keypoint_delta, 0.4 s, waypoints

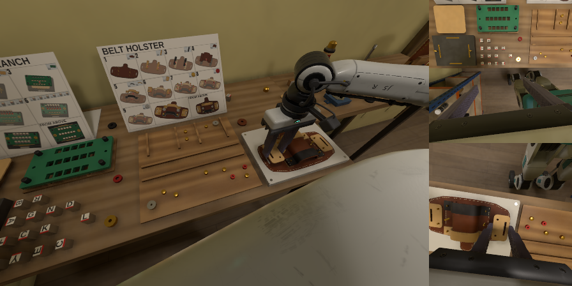R 190 418 297, 0 100 0, -95 0 -30, 44. L -378 160 0, 0 100 0, 90 0 43, 128. Base. Head -25 52. Camera 474, 0 79 62, 100 0 0

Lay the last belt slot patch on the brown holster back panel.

R500502500490500497509500504 L500500500 B500500500 E501500
